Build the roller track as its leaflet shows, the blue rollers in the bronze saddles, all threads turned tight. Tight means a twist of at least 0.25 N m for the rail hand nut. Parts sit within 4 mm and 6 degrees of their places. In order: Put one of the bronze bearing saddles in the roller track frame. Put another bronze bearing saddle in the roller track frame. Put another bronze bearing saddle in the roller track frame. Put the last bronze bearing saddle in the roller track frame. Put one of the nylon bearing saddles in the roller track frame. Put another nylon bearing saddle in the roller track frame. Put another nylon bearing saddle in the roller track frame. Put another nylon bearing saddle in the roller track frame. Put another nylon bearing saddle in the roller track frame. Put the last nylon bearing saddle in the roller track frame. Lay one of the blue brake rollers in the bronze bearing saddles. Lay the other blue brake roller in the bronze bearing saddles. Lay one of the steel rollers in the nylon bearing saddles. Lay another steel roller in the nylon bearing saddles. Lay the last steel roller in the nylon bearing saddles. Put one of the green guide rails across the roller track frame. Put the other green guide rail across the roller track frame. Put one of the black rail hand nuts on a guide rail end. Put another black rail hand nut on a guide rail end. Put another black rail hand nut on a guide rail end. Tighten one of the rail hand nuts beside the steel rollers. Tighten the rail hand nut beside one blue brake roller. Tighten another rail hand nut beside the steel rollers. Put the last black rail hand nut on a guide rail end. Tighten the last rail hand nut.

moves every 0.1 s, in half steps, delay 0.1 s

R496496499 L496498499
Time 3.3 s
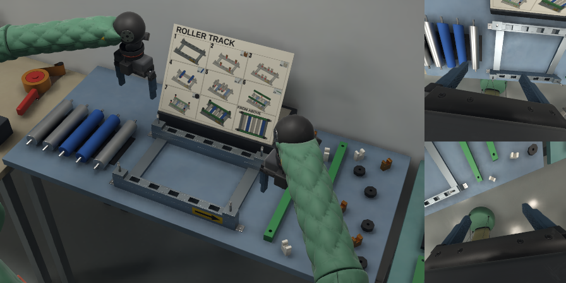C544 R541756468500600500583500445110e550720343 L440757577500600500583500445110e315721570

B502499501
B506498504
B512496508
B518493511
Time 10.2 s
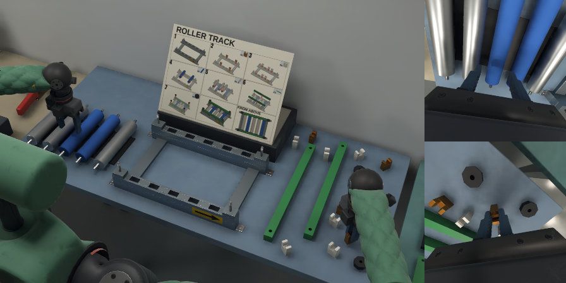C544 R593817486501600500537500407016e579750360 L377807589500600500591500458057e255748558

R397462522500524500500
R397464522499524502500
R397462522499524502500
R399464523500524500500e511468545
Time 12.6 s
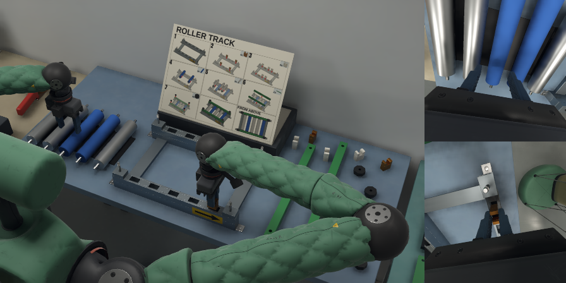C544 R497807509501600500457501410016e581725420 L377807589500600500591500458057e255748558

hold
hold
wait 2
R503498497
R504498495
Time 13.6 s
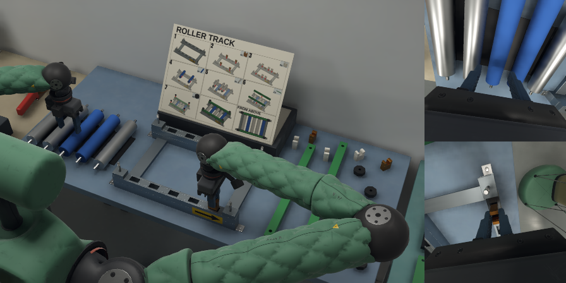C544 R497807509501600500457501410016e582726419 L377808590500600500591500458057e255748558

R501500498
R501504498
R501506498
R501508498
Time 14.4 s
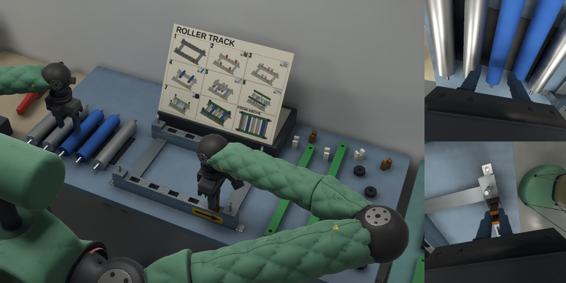C544 R497808509501600501457501410016e582726419 L377808590500600500591500458057e255748558

hold
hold
hold
hold
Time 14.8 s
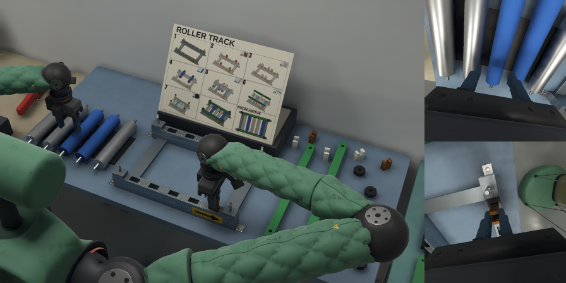C544 R497808509501600501457501410016e582726419 L377808590500600500591500458057e255748558

R501498496
R500496494
R500500494
R500504496
R501508498
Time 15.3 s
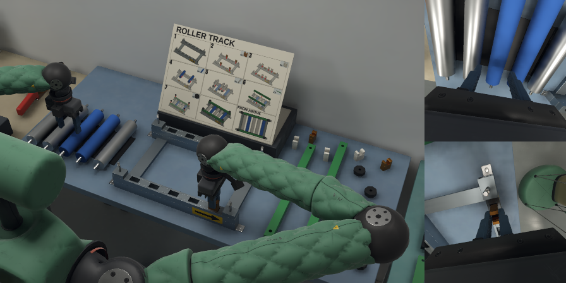C544 R498808509501600501457501410016e582726419 L377808590500600500591500458057e255748558

R499510497
R499508497
R499508497
R499508497
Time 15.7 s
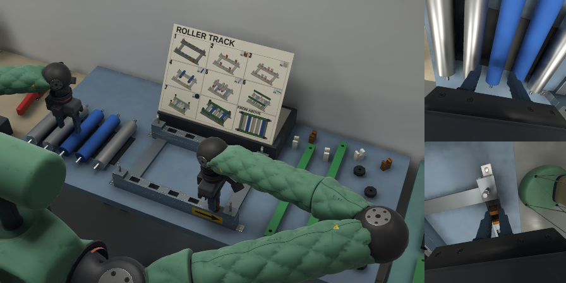C544 R498811509501600500457501409016e582727419 L377808590500600500591500458057e255748558

R499508497
R500508496
R500508496
R499504497
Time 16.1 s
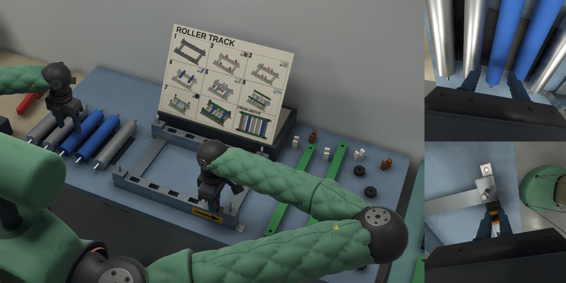C544 R498813509501600501457501409016e582729420 L377808590500600500591500458057e255748558

R499502497
hold
hold
R501498498
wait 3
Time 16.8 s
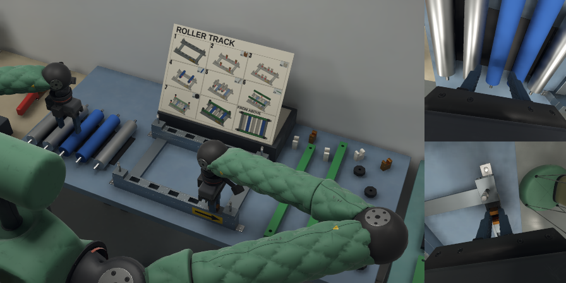C544 R498813509501600500457501410016e582729420 L377808590500600500591500458057e255748558

R501498498500500500510
hold
hold
hold
R499492497
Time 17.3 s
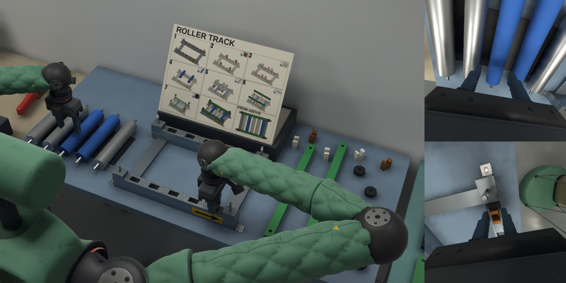C544 R498813509500600500457500410026e582729420 L377808590500600500591500458057e255748558

R499468497
R503440497500502500522
R518418498e499472476
R536412501e498474465
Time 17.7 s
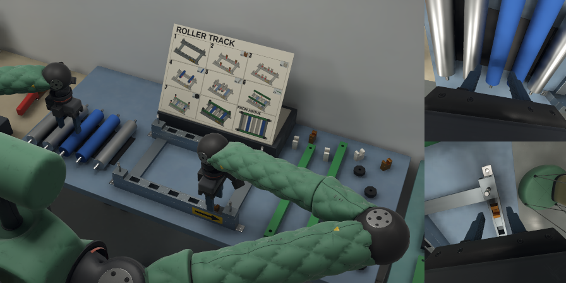C544 R498805509500600500457500410048e582727418 L377808590500600500591500458057e255748558

R566434502500506500500e504494450
R591468503500512500500e506514446
R603498505500512500500e506522451
R605514506500512500500
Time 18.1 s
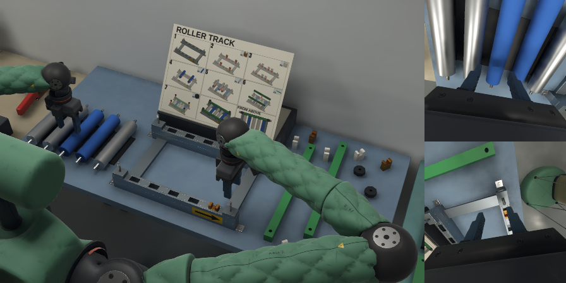C544 R513794510500600500452500412048e583725407 L377808589500600500591500458057e255747558

R605520506500510500500
R604520504500510500500
R604520504501510498500e501518475
R605522506501512498500
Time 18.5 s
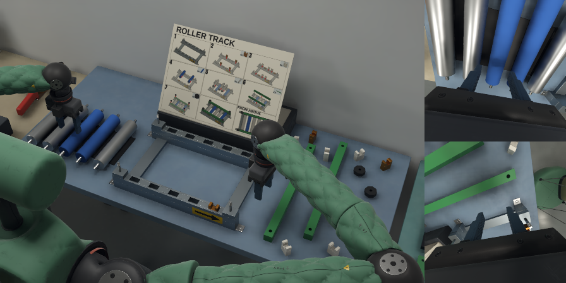C544 R535799511499600500445500416048e584732396 L377808590500600500591500458057e255748558

R605520506501512498500
R605522506498510499500
R605520506500510500500
R605520506501512498500e501508503
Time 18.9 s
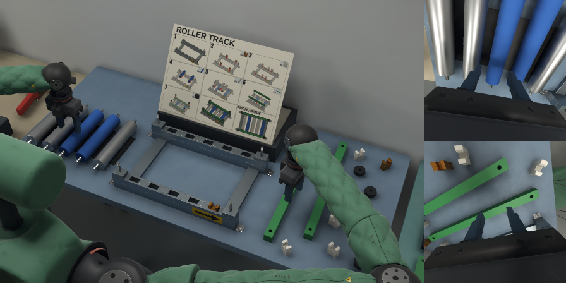C544 R558804513499600499439499421048e584736390 L377807589500600500591500458057e255748558

R600518507501512498500e501502509
R598518506501510498500e501502513
R598520506501510498500e502502518
R592516506501510498500
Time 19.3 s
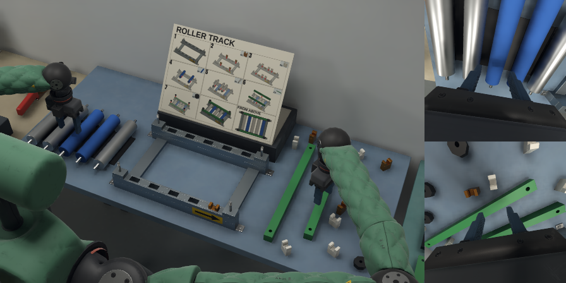C544 R580809514499600500433499426048e584738388 L377808589500600500591500458057e255748558

R571512504501508498500
R546508503
R519500501501502498500
hold
